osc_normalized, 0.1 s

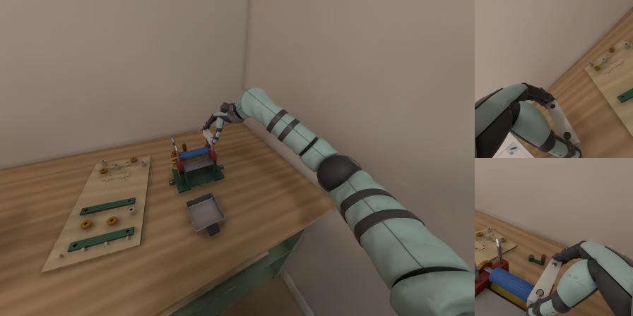R 676 -59 174, -11 52 -84, 97 25 3, 72, tips 13 -2 104, 20 84 106, 6 81 106. L 440 436 237, 8 3 -100, -94 -34 -9, 71, tips 13 3 105, 20 -81 105, 5 -81 105. Base. Camera 174 -21 475, 75 -22 -63, -24 -97 4

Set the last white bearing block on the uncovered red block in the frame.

[0.000, -0.002, -0.034, 0.000, 0.000, 0.000, -0.42, 0.000, 0.000, 0.000, 0.000, 0.000, 0.000, 0.000, 0.000, 0.000, 0.000, 0.000, 0.000, 0.000, 0.000, 0.000, -0.40, 0.000, 0.000, 0.000, 0.000, 0.000, 0.000, 0.000, 0.000, 0.000, 0.000, 0.000, 0.000]
